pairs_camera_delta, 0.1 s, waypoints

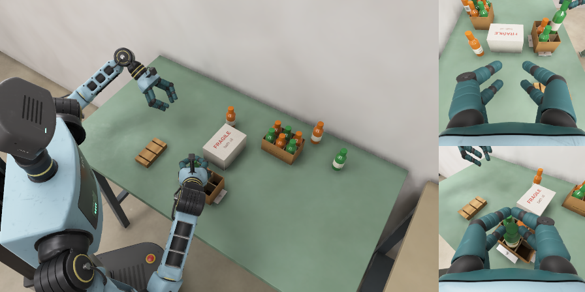R -78 57 1147, -1 -41 91, 100 -2 0, 0, tips 19 -8 130, 19 5 130, -19 18 131, -19 -17 131. L -189 -163 1322, 68 71 19, -57 67 -47, 31, tips 19 24 131, 19 -23 131, -19 -24 131, -19 24 131. Base. Camera 1141, -2 -58 -81

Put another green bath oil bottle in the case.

R: position x=+1 y=+8 z=+11 rotation rx=+0.0 ry=+0.2 rz=+0.3 thumb thumb_x=+0 thumb_y=+2 thumb_z=-1 index index_x=+0 index_y=-3 index_z=-2 middle middle_x=+0 middle_y=-6 middle_z=-2 ring ring_x=+0 ring_y=+6 ring_z=-2 | L: position x=+0 y=+0 z=+0 rotation rx=-0.1 ry=+0.3 rz=+0.3 thumb thumb_x=+0 thumb_y=+0 thumb_z=+0 index index_x=+0 index_y=+0 index_z=+0 middle middle_x=+0 middle_y=+0 middle_z=+0 ring ring_x=+0 ring_y=+0 ring_z=+0 | base forward=+0 left=+0 turn_left=+0.0
